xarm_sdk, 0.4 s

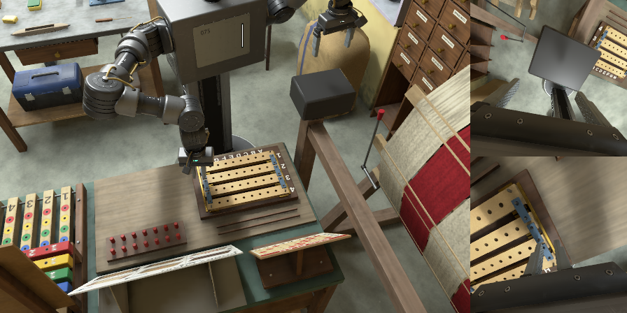R 472 -247 84, 0 0 -100, -41 -91 0, 22. L 409 264 395, 0 0 -100, -2 -100 0, 110. Base. Camera 1230 -436 1129, -58 25 -78, 42 91 -2
right.set_servo_cartesian([472.5, -246.8, 84.4, 179.9, -0.1, -24.4])
right.set_gripper_position(170)
left.set_servo_cartesian([408.5, 264.4, 394.7, 179.9, -0.1, -1.0])
left.set_gripper_position(850)
base.move(0.0, 0.0, 0.0)

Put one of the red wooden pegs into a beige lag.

right.set_servo_cartesian([519.5, -296.5, 81.1, 180.0, 0.1, -52.5])
right.set_gripper_position(194)
left.set_servo_cartesian([409.0, 263.9, 394.8, 180.0, 0.0, -1.0])
base.move(-0.1, 0.0, 0.0)
